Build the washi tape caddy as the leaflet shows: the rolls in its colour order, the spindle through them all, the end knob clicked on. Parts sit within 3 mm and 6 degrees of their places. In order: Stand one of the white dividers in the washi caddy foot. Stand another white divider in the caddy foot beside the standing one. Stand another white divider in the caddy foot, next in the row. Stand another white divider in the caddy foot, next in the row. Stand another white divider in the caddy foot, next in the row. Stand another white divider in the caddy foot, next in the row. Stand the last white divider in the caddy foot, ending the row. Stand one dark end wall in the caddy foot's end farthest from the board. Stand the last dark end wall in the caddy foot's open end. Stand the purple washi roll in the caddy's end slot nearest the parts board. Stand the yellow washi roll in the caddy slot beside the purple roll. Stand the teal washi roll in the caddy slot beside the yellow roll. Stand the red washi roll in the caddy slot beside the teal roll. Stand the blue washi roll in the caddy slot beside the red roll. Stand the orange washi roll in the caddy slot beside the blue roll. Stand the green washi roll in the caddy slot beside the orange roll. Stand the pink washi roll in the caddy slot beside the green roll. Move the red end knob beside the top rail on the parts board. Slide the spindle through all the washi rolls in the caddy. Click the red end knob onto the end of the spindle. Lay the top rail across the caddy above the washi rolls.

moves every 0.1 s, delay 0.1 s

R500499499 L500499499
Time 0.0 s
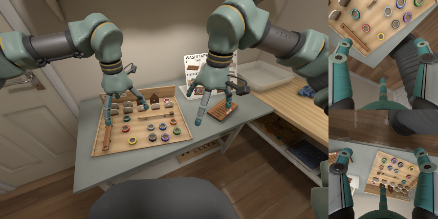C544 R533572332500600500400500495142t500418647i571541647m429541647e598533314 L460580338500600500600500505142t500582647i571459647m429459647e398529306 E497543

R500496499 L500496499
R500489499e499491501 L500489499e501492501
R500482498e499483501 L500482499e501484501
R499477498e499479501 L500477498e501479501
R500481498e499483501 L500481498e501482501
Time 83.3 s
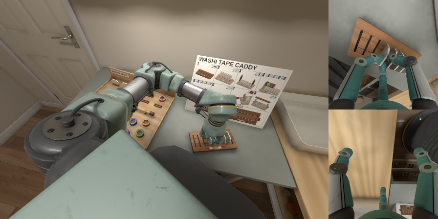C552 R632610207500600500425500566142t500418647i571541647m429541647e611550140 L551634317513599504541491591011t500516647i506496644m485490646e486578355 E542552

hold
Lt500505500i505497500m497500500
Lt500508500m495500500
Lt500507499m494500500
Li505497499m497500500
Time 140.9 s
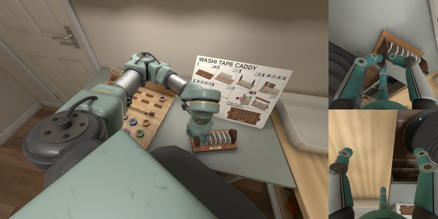C552 R632611207500600500425500566142t500418647i571541647m429541647e611550140 L534624314513599507544487589010t500514647i506495645m486491647e477571359 E542552

L499499500501499500500
L498500502502499500500
L497501503502499500500
L497502502
L498503501
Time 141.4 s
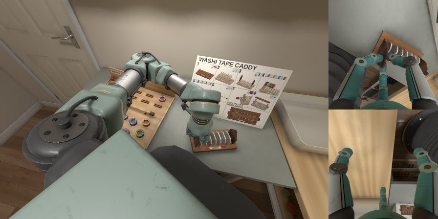C552 R632611207500600500425500566142t500418647i571541647m429541647e611550140 L534624315513599509543486589010t500514647i506495645m486491647e477570359 E542552

L498503500
L499503500
L499503500
L499503500
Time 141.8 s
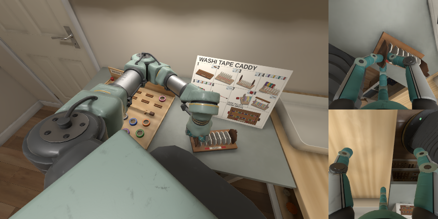C552 R632611207500600500425500566142t500418647i571541647m429541647e611550140 L533625315513599509543486589010t500514647i506495645m486491647e477571359 E542552

L499502499
L499501499498500500500
L499501500497500500500
L499502502496500501500
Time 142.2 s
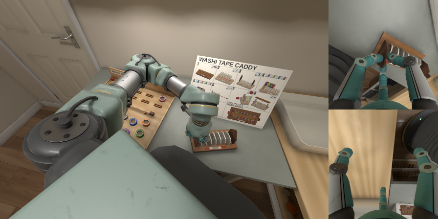C552 R632611207500600500425500566142t500418647i571541647m429541647e611550140 L534626315513599509543486589010t500514647i506495645m486491647e476572359 E542552

L499503503495500501500
L500504504496500502500
L500504503496500502500
L500502502
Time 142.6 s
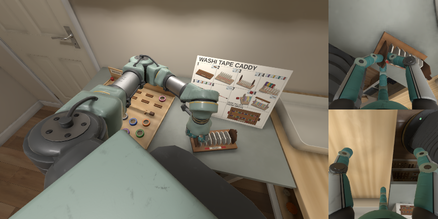C552 R633611207500600500425500566142t500418647i571541647m429541647e611550140 L534628315512599504543491590010t500514647i506495645m486491647e474573359 E542552

hold
hold
hold
Lt500507500i505497500m498499500
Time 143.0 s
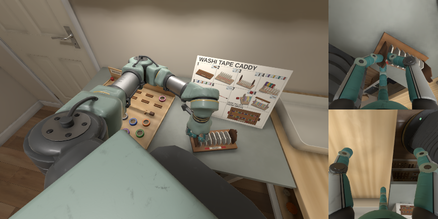C552 R633611207500600500425500566142t500418647i571541647m429541647e611550140 L534628316510599502544494590010t500515647i506495645m486491647e474574359 E542552

Lt500506498m496498500
Lt500506499m495497500
Lt500504499i505497499
Lt500500501i506497500m500499500
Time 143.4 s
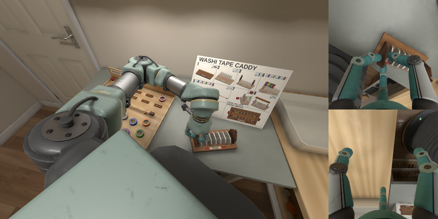C552 R633611207500600500425500566142t500418647i571541647m429541647e611550140 L534628316510599502544494590020t500521646i511493645m482489647e473574359 E542552

Li507497502m502501500
Lt500498501
Lt500498500
Lt500499500
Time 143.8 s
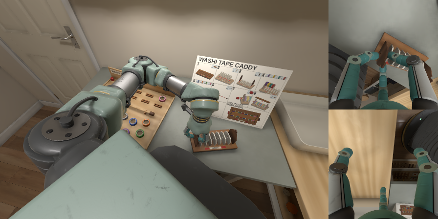C552 R633611207500600500425500566142t500418647i571541647m429541647e611550140 L534628316510599502544494590024t500520646i517490646m484490647e473574359 E542552

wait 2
L499489500
L499478500
L499466500
L499462500
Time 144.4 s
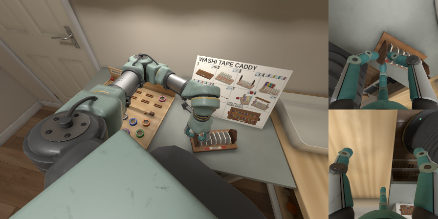C552 R633611207500600500425500566142t500418647i571541647m429541647e611550140 L534625316511599502544494590023t500519646i518489646m484490647e474572359 E542552

L498470499
hold
hold
L499497500
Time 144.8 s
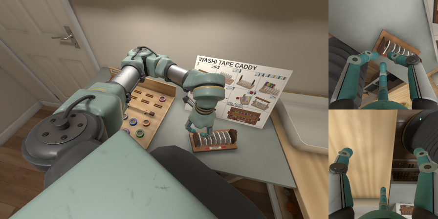C552 R633611207500600500425500566142t500418647i571541647m429541647e611550140 L534616316511599502544493590023t500519646i518489646m484490647e475566360 E542552

hold
hold
Lt500491499i506497500m495498499
Lt500484492
Lt500482490i506497500m495498499
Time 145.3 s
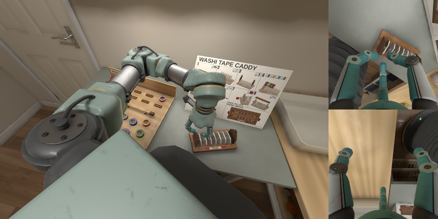C552 R632611207500600500425500566142t500418647i571541647m429541647e611550140 L534616316510599502544494590023t500515646i520488646m482489646e475566360 E542552

Lt500483488i507496500m493496500
Lt500484487i507496501m493496501
Lt500486486i507496500m492495501
Lt500488488i508496501m492495501
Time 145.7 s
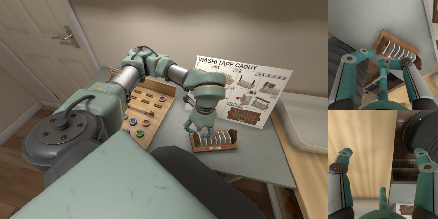C552 R632611207500600500425500566142t500418647i571541647m429541647e611550140 L534616316510599502544494590030t500492630i528484647m475485646e475566360 E542552

Lt500490490i507496500m493496500
Lt500490487m493496500
Lt500490489
Lt500493491
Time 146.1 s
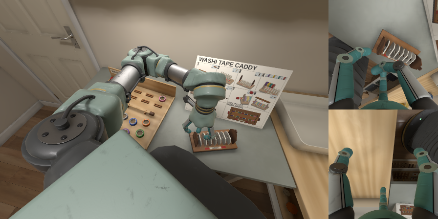C552 R632611207500600500425500566142t500418647i571541647m429541647e611550140 L534616316510599502544494590051t500478615i535480647m466480647e475566360 E542552

Lt500497494
Lt500499497
Lt500500497
L490501502498498500500t500500499
L477504504495495501500
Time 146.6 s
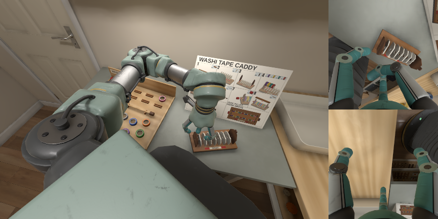C552 R633611207500600500425500566142t500418647i571541647m429541647e611550140 L534616316510599502544494590056t500473607i536480647m465479647e475566360 E542552

L460508508491491502500t500500499
L446510511487488502500
L437512513485485503500
L434513513484485503500t500500498
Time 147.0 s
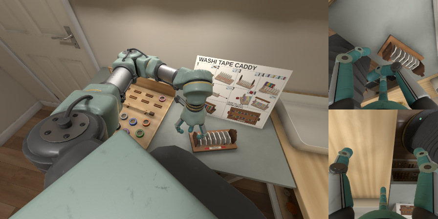C552 R632611207500600500425500566142t500418647i571541647m429541647e611550140 L524618318509599495536502593056t500473606i536480647m464479647e462569361 E542552

L433514513484485503500t500499498
L433514513484485503500t500499498
L432514514484484503500t500499498
L432513514484484503500
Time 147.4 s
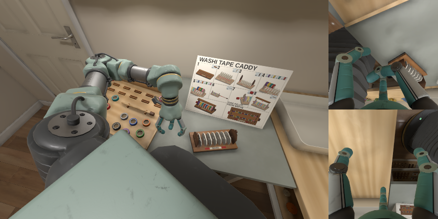C552 R633611207500600500425500566142t500418647i571541647m429541647e611550140 L504623321508597478520520596057t500473604i536479647m464479647e433571356 E542552

L432513514484484503500t500500498
L432513513483485503500t500500499
L432514513483485503500t500499500
L432514513484485503500
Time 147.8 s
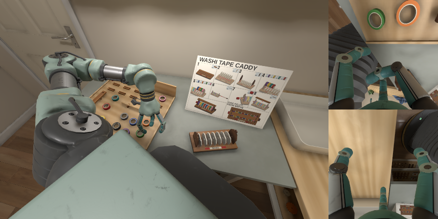C552 R633611207500600500425500566142t500418647i571541647m429541647e612550140 L483627325510592462503537593057t500472601i536479647m464479647e407563344 E542552

L433514514484484503500
L432515514484484503500
L438517512486486503500
L446520510488488503500t500501500
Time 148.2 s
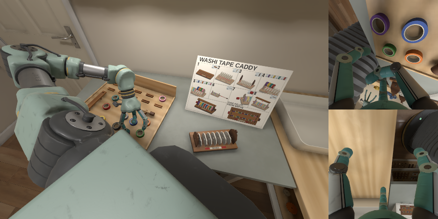C552 R633611207500600500425500566142t500418647i571541647m429541647e612550140 L461632329515584448486554583058t500471602i536479647m464479647e395552335 E542552

L462518507491492502500
L477511504495495502500
L490505501498498501500
hold
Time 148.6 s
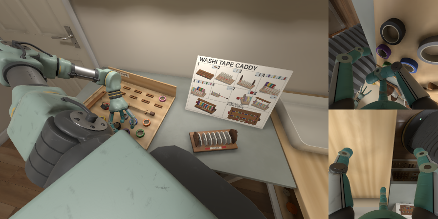C552 R633611207500600500425500566142t500418647i571541647m429541647e612550140 L447638332520578440476563574057t500472602i536479647m464479647e393549332 E542552

Lt500499500
Lt500500499
Lt500500499
hold
L501499499t500500501
hold
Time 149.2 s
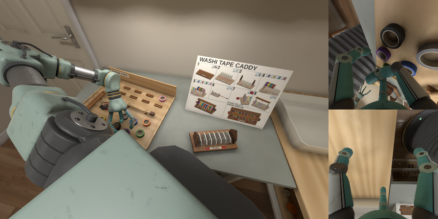C552 R633611207500600500425500566142t500418647i571541647m429541647e612550140 L447638332519578440475563574057t500472601i536479647m464479647e392549332 E542552

hold
hold
L500499499t500500499
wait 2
L500506499t500500501
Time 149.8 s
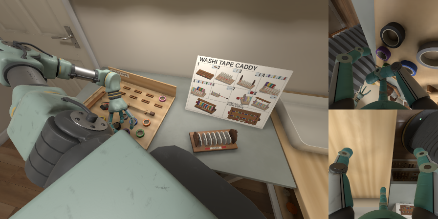C552 R633611207500600500425500566142t500418647i571541647m429541647e612550140 L447638332519578440475563574057t500472601i536479647m464479647e392549332 E542552

L500513499500500499500
L499517499
L499516499
L499511499t500500499
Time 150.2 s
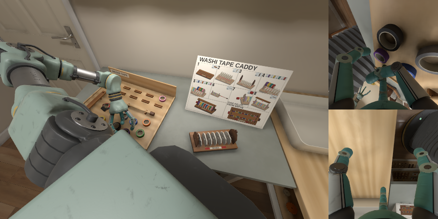C552 R633611207500600500425500566142t500418647i571541647m429541647e612550140 L447641332520578440476563574057t500472602i536479647m464479647e393551333 E542552

hold
hold
Lt500500501
hold
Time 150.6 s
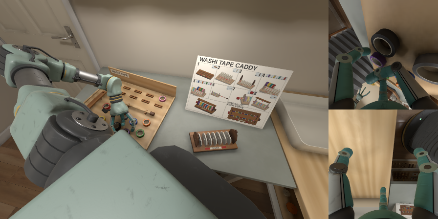C552 R633611207500600500425500566142t500418647i571541647m429541647e612550140 L447645331520578440476563574058t500472602i536479647m464479647e394552334 E542552

hold
Li497501501m502501501
Lt500500499
hold
Li496502500m503502500
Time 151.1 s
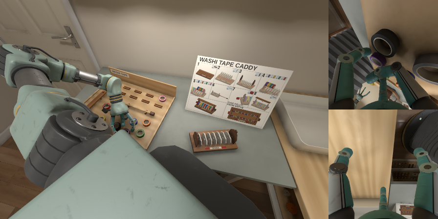C552 R633611207500600500425500566142t500418647i571541647m429541647e612550140 L447645331520578440476563574055t500472602i533480648m466480647e394552334 E542552

Lt500500501i496503500m504502500
Lt500500501m504502500
Li496503500m504502500
Li496502500m504502500
Lt500500499i496502500m504502500
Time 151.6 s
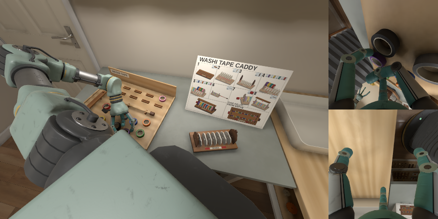C552 R633611207500600500425500566142t500418647i571541647m429541647e612550140 L447645331520578440476563574048t500472603i529483648m470482647e394552334 E542552

Li496502499m504502499
Li495503499m504503499
Lm505503499
Lt500500501i495502499m505503499
Li494501499
L500493500m506501499
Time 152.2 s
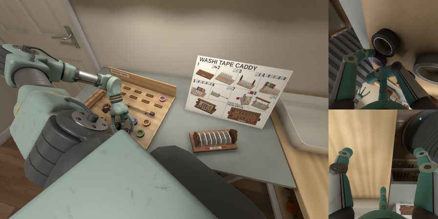C552 R633611207500600500425500566142t500418647i571541647m429541647e612550140 L447644331520578440476563574044t500472602i527486648m472485647e394552334 E542552

L501480499501500501500t500500499i494500499
L509470498503497504500
L521466495506493509500
L532470492509490513500
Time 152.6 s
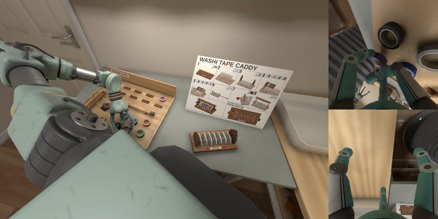C552 R633611207500600500425500566142t500418647i571541647m429541647e612550140 L448639331519579442473561574044t500472602i526485648m472485648e393550332 E542552

L539476491511488516500
L541481491511487517500
L542484491511486518500
L542485491512486518500
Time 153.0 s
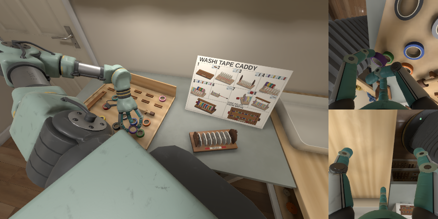C552 R633611207500600500425500566142t500418647i571541647m429541647e612550140 L460632329511588453454546576044t500472602i526485648m472485648e394550334 E542552

L543485491512486518500
L543485492513486517500e545536533
L543485492513486517500e556535536
L542485492513486518500
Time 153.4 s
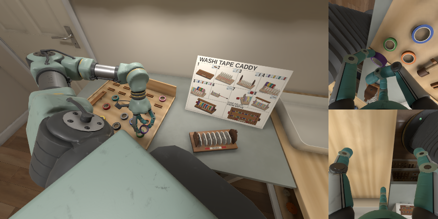C552 R633611207500600500425500566142t500418647i571541647m429541647e612550140 L474627327499594466436526572044t500472601i526485648m472485648e403560342 E542552

L542485491512486518500
L543486491512486518500
L543486491512486518500
L543486491512486518500
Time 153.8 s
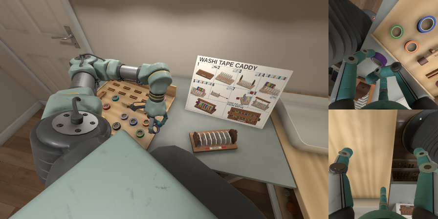C552 R633611207500600500425500566142t500418647i571541647m429541647e612550140 L487623325484596477423502563044t500472602i526485648m472485648e425570353 E542552

L542486490512486518500
L542486490513487518500e590488513
L542486491513487518500e588480507
L542486492513487518500e584474502
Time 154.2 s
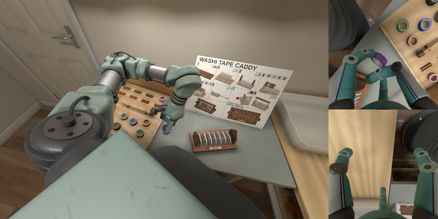C552 R633611207500600500425500566142t500418647i571541647m429541647e611550140 L500619322467594486416478550044t500472601i526485648m472485648e453571360 E542552

L542486492512486518500e580475495
L541486492512486518500
L541487492512487518500
L541487492512487518500e570476480
